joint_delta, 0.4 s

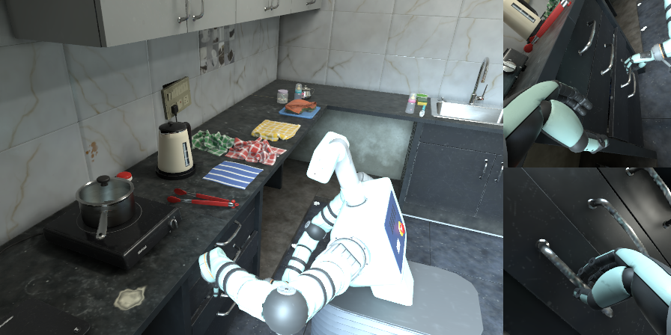R joints 59 17 -85 72 -24 -100 148, 567 -3 467, 76 0 -64, 64 0 76, 3, tips 15 32 103, 24 46 104, 4 48 103. L joints 60 112 -42 124 126 -43 -11, 511 302 752, 0 0 -100, -65 76 0, 43, tips 13 -11 105, 18 -67 105, 3 -67 105. Torso joints 43. Base. Camera 80 1039 1597, 35 -82 -45, -92 -40 2

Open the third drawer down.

R486504500525494485493497t502524488i493486493m500494497 L499501499500500502499501t500499500i500501500m500500500 B500500500
